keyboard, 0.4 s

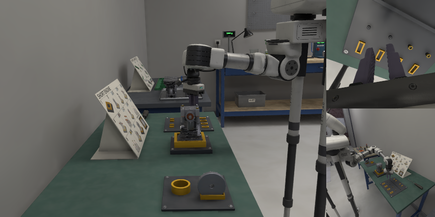R 141 361 1500, 0 100 0, -58 0 81, 20. Base. Camera 1290, -1 23 97, 100 4 0

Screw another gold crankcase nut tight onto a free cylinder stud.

> d3 f41 w65 q17
